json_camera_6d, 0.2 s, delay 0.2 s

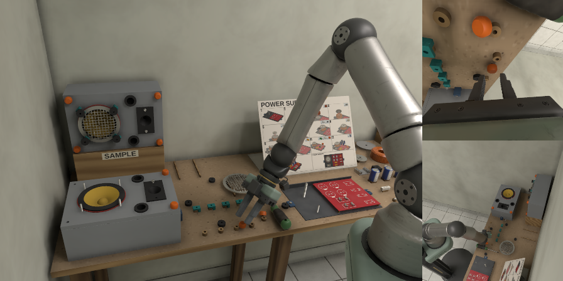R 100 230 947, -53 85 3, 58 38 -72, 29. Base. Camera 670, 4 -89 -45
{"arm": {"position": [0.100, 0.230, 0.947], "rotation": [0.619, 0.364, 0.696, 0.581, 0.384, -0.718], "gripper": 0.029}, "base": [0.000, 0.000, 0.000]}

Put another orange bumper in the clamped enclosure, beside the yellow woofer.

{"arm": {"position": [0.100, 0.249, 0.955], "rotation": [0.619, 0.365, 0.695, 0.580, 0.384, -0.718], "gripper": 0.029}, "base": [0.000, 0.000, 0.000]}
